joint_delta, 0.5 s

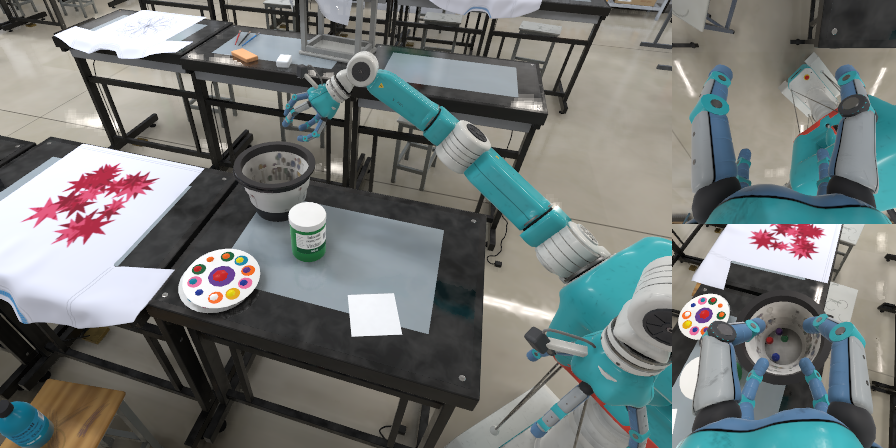R joints 131 98 -95 31 -84 73 -60, 466 -823 1064, 66 -35 -66, -74 -40 -54, 58, tips 0 -35 123, 36 0 123, 0 36 123, -36 0 123. L joints 145 25 -82 57 -49 107 -21, 417 -34 1050, 0 0 -100, 0 -100 0, 126, tips 0 73 123, 73 0 123, 0 -73 123, -73 0 123. Torso joints 203. Camera 803 6 1563, -35 -64 -68, -88 47 1

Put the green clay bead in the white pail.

done
